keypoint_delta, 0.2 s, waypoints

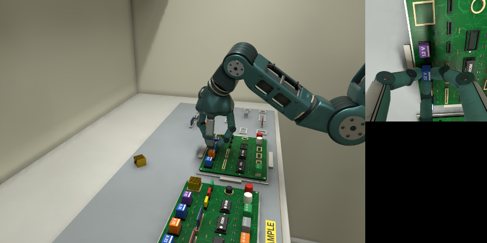R 82 339 662, 0 100 0, 64 0 -77, 11, tips 0 -15 151, 13 8 150, -9 5 151. Base. Camera 388, 0 38 92, 100 0 0

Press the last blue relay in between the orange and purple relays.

R501504500508499492494499509t501518490i481482485m512496494 B500500500
